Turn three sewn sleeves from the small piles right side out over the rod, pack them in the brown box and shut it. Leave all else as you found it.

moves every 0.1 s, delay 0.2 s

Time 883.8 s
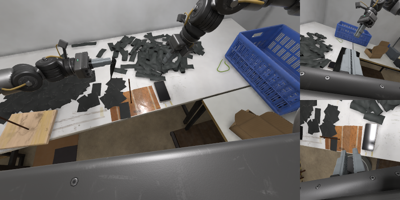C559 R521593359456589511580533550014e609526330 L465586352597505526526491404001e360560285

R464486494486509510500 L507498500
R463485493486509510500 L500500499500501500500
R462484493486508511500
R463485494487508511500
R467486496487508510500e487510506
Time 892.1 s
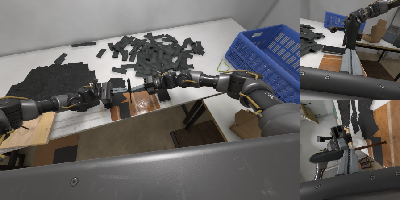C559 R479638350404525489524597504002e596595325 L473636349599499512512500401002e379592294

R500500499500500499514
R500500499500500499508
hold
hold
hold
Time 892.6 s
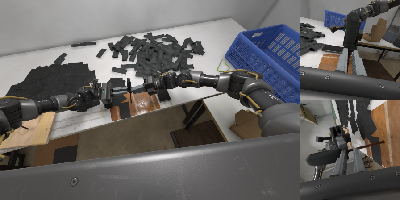C559 R479639350404526489526596503015e596594325 L472636349599500512512500401012e379592293

hold
L496500499500500500538
L490500499
R506498501 L490495500498500502500
R516496502 L498487502495500505500e492477507
R523491503500500501531 L505480503492500508500e491469510
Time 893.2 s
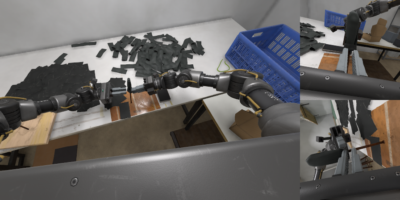C559 R479639350404526489526596503009e596594325 L471636349599500512512500401017e378592292

R524485502500500501500 L509478504491500509500e492467510
R519473502 L513484503493500507500
R511459502 L520495503
R504451500 L526503503499500501500
R498451499 L529505503
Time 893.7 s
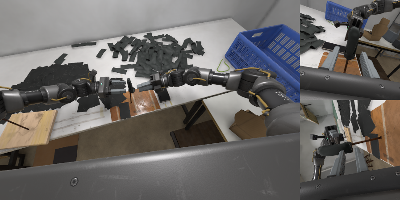C559 R488633351404526489526597503030e605590324 L473629351599513512513490401050e374579296

R496463499503499497500 L523504503500500500463
R496481499507497492500 L512502501
R496494498511496488500
R496498498512495486500 L499500500
R496499499512495486500
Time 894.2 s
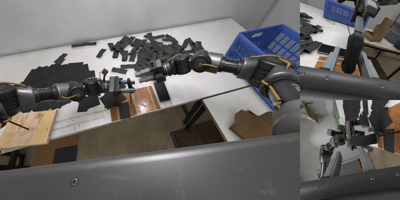C559 R488613351406531489530595508040e609578327 L484630352598514511513489401040e381582301

R496499500512495486500
R496500499513495485500e482468514 L500504499500500501497
R496500499513495485500e480469513 L499511498500500500497
R496500499513495486500e480470511 L498516498500500500497
R495500499512496486500 L498518497
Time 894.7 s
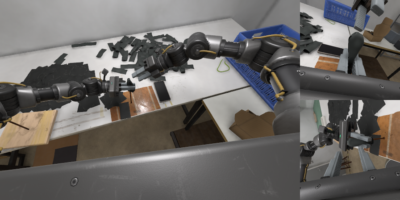C559 R486612350417556491551580531040e602564334 L484631352598514511513489401010e381582301

R495500500512496486500 L498522497
R494500501512495486500 L497525497
R494501501512495486500 L497528496
R494501501512496486500 L496530496
R494501502513496485500 L496532496498500501504
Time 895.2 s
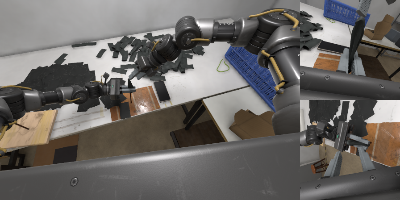C559 R484612350434575499565557551040e590549340 L484636352599513511512490401008e383587301

R494500503513495485500 L496531496
R494499502512495486500 L496526496
R495499501512496486500 L499507500501499500497
R496498500512496486500
R496497500513495486500
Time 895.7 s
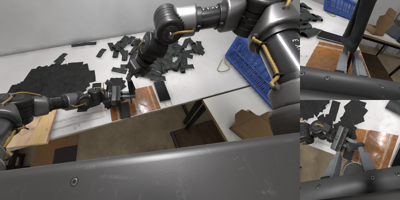C559 R482612350455588513570526566040e573536341 L483648349599513511512488401012e387593299

R496498500510496489500 L500500500500500500507
hold
R500500500501500498500
hold
hold
